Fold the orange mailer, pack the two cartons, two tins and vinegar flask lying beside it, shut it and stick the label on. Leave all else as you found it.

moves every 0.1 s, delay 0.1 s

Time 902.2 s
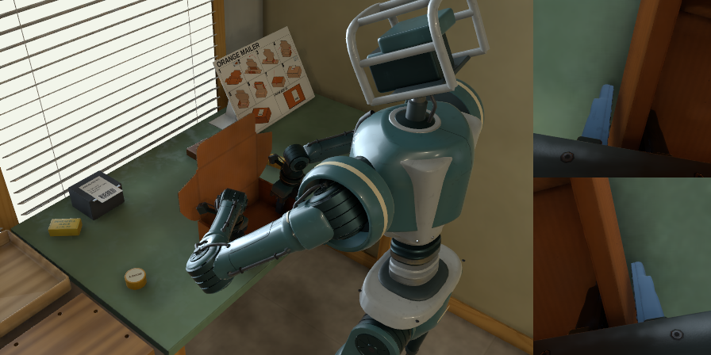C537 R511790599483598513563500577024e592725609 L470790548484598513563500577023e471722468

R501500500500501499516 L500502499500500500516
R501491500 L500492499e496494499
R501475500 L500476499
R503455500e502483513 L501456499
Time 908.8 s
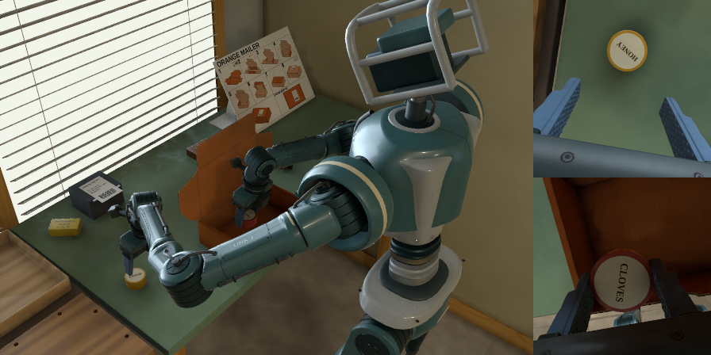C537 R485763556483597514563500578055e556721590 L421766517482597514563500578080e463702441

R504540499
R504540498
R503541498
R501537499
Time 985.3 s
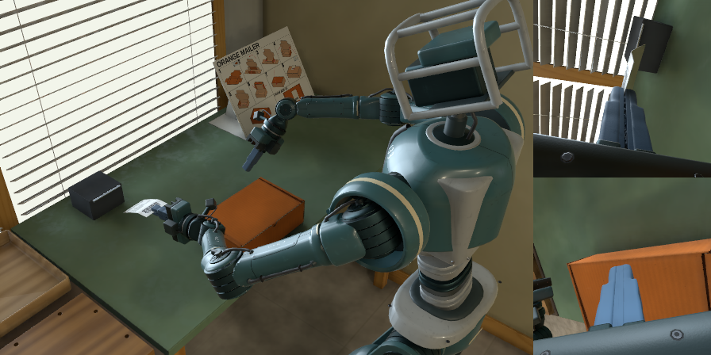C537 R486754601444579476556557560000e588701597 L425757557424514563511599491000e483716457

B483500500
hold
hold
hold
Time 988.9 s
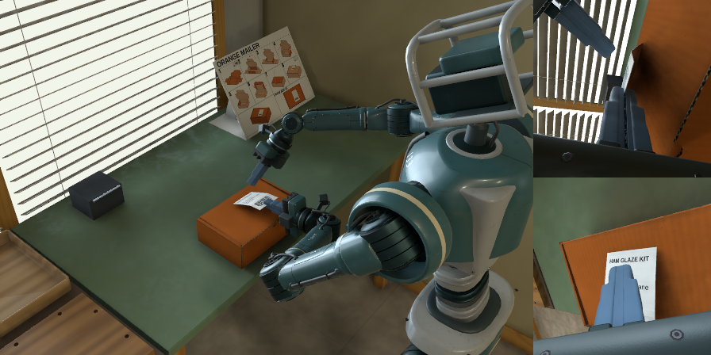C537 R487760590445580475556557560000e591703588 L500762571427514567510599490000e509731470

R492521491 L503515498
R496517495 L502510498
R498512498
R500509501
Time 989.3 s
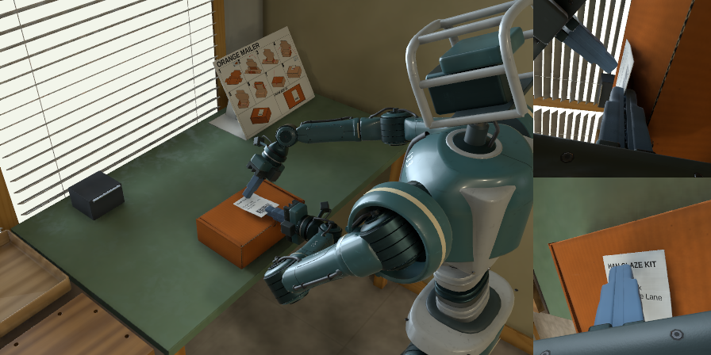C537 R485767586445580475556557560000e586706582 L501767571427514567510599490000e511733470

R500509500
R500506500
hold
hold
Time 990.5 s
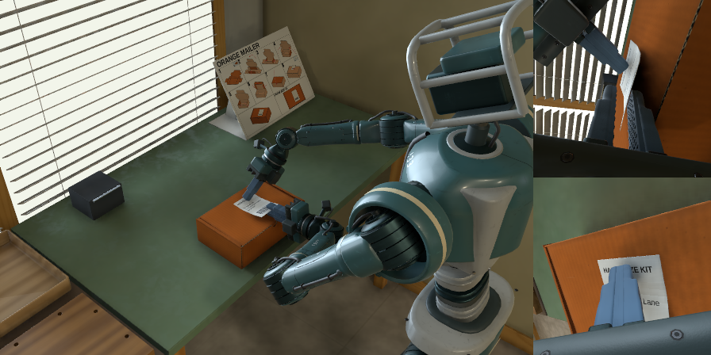C537 R484769587444579475556558560000e585708581 L502765569427514567510599490013e511733469

L518508468493500492500e492503479
R501504499 L508516471491500490487e492501479
R507503494 L493523483491499490500
R513503488 L483525495492499492500
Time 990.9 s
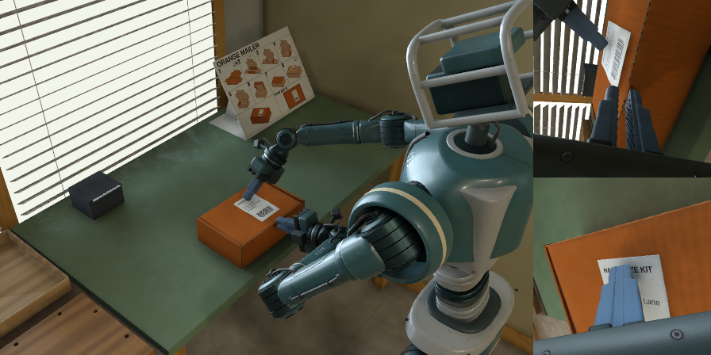C537 R484769587444579475555558560000e585708581 L508768558429527565520596482009e508734461

R518504484 L486517501495500495500
R518504483e521500514
R518504483
R519504483499499499500
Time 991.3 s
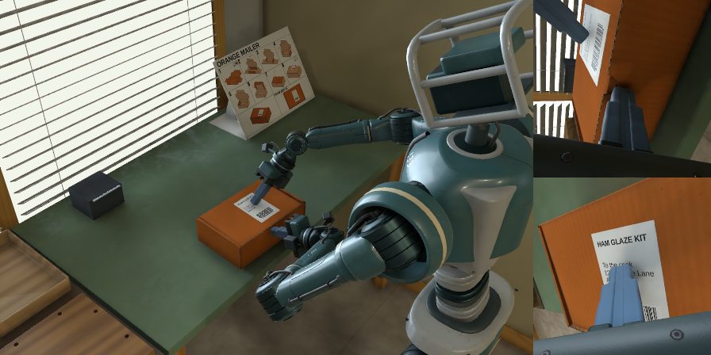C537 R491769581444579476555557560000e593708586 L504775557432537563528593475000e507734459

R519503483
R518503483
R517503484
R516503485
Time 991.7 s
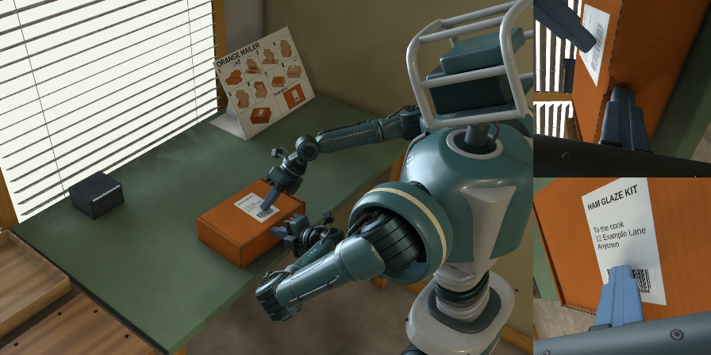C537 R498769574444579476555558560000e600708590 L504775557432538563528593475000e506734459

R511502490
R505502495
hold
hold
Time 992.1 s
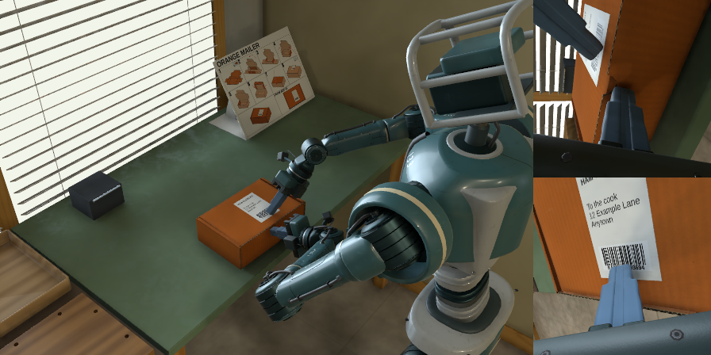C537 R501770571444579476555557560000e604709592 L504775557432538563528593475000e506734459

R509485506500500500540e510489509 L503495488500500500540
R520468513500500500540 L507489475500500500540
R529461521500500500540 L501482468500500500540
R535467522500500500538 L490479469500500500540
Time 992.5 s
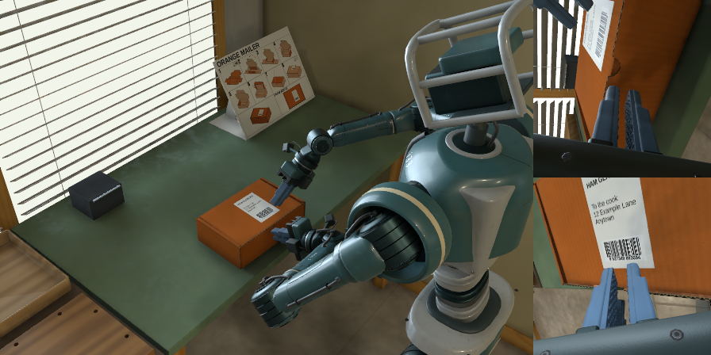C537 R507761574444579476555557560017e609705596 L506772550432538563528593474013e505734455

R537470525 L482477470500499500533e480484471
R535472523 L483478472e482483473
R521482514 L490486483
R508494505 L496496494
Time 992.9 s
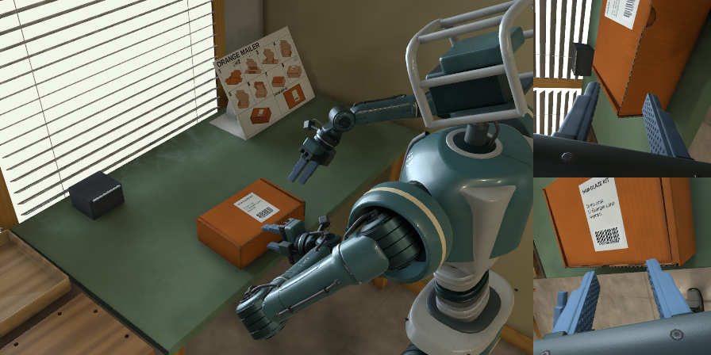C537 R520750583444579476555557560048e625698601 L500764539432538563528592474044e498728443

L499500500
R499500501
hold
hold
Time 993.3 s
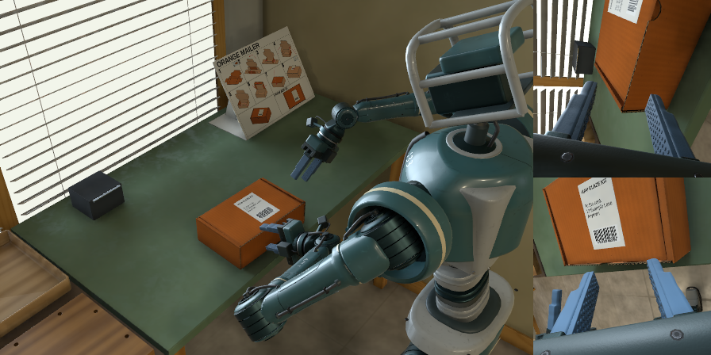C537 R522749584444579476555557560050e627697601 L499763538432538562528593474050e497727441

R499500501
R498499501 L500501500
R499499500
hold
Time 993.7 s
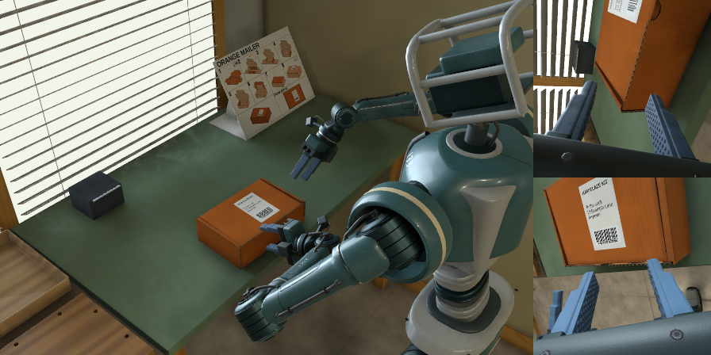C537 R522749584444579476555557560050e627697601 L499763538432538562528593475050e497727441

hold
hold
hold
hold
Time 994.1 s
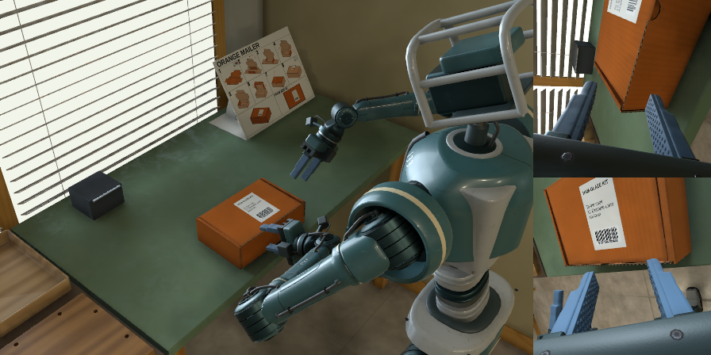C537 R522748584444579476555557560050e627697601 L499763538432538562528593475050e497727441

hold
hold
hold
hold
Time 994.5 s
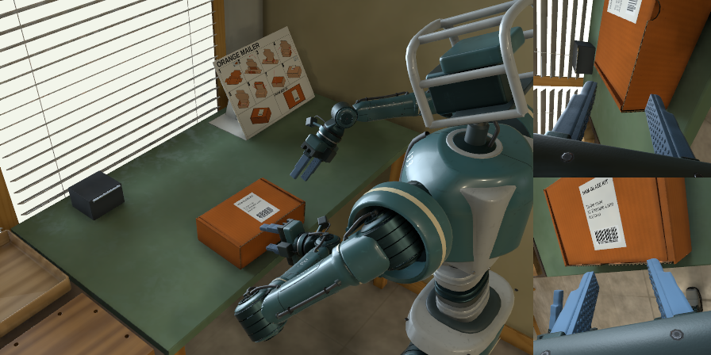C537 R522749584444579476555557560050e627697601 L499763538432538562528593475050e497727441

done
